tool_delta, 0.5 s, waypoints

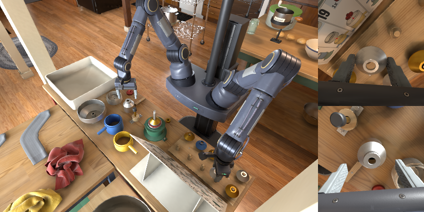R -187 778 824, 0 100 0, -100 0 0, 86. L 253 819 375, 0 100 0, 8 0 100, 56. Base. Camera 1670, 0 72 69, 100 0 0

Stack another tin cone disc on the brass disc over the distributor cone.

R500500500500500500500 L634611408500500500496 B500500500
